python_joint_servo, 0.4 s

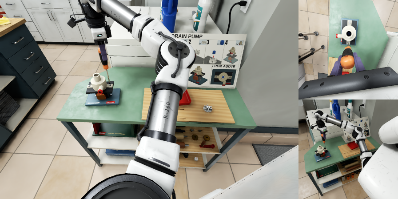R joints 45 105 -78 72 -77 106 -56, 822 -72 269, 0 2 -100, 100 -6 -1, 31. Torso joints 600. Base. Head -24 48. Camera 242 -32 590, 61 -27 -74, -40 -92 0
arm.servo_j([0.782, 1.841, -1.354, 1.249, -1.351, 1.849, -0.975])
arm.gripper.move(0.031)
torso.move(0.600)
base.move(0.000, 0.000, 0.000)
head.move(-0.412, 0.838)

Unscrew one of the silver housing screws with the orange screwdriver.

arm.servo_j([0.764, 1.831, -1.353, 1.222, -1.368, 1.854, -1.995])
arm.gripper.move(0.022)
